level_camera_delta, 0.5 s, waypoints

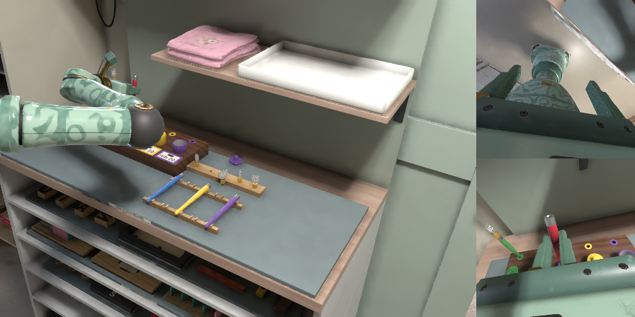R -276 546 1256, 48 36 80, 86 -1 -51, 12. L -672 396 1065, 0 100 0, 99 0 -11, 110. Base. Camera 1609, 2 52 85, 100 -5 0

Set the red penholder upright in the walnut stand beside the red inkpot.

R458520574527501484488 L500500500500500500500 B500500500
